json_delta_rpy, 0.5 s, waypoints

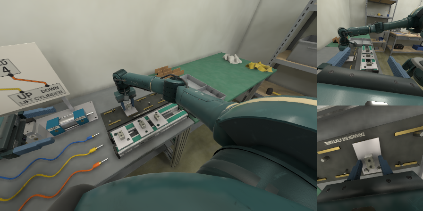R 622 -178 906, 1 0 -100, 1 100 0, 47. L 462 111 1115, -11 -99 -7, -98 12 -14, 110. Base. Camera 97 -47 1392, 60 -41 -69, -57 -82 0

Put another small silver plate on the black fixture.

{"right": {"position": {"x": -37.9, "y": 23.1, "z": 62.7}}, "left": {"position": {"x": -0.1, "y": 0.0, "z": 0.1}}}
